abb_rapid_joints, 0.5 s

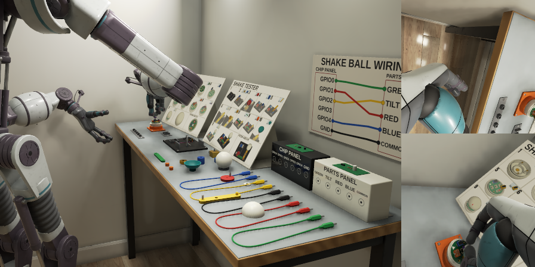R joints 46 42 -51 102 23 -73 58, 706 -221 67, 0 0 -100, 98 -17 0, 0, tips 24 44 133, 27 68 135, 9 54 85. L joints 21 18 -21 96 63 -75 99, 582 -17 33, -6 -99 -10, -24 -9 97, 119, tips 22 14 152, 30 -130 154, 6 -130 154. Torso joints 555. Base. Camera -1017 -940 424, 94 27 -23, 27 -96 0
T_ROB_R: MoveAbsJ [45.9,42.0,-50.7,101.6,22.7,-73.0,58.0], vmax, fine, tool0;
T_ROB_R: g_MoveTo 0.0;
T_ROB_R: Set_thumb [23.9,43.9,133.1];
T_ROB_R: Set_index [27.5,68.1,135.4];
T_ROB_R: Set_middle [9.0,54.1,84.6];
T_ROB_L: MoveAbsJ [20.6,18.1,-20.8,96.2,63.1,-75.3,98.9], vmax, fine, tool0;
T_ROB_L: g_MoveTo 119.0;
T_ROB_L: Set_thumb [21.5,13.7,151.9];
T_ROB_L: Set_index [29.9,-129.7,153.6];
T_ROB_L: Set_middle [5.8,-130.2,154.5];
Set_torso [555.4];
Set_base [0.0,0.0,0.0];

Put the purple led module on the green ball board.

T_ROB_R: MoveAbsJ [45.2,41.8,-50.9,100.8,21.7,-71.8,58.1], vmax, fine, tool0;
T_ROB_R: Set_thumb [24.1,46.0,132.1];
T_ROB_R: Set_index [27.5,66.1,134.4];
T_ROB_R: Set_middle [9.0,54.9,84.8];
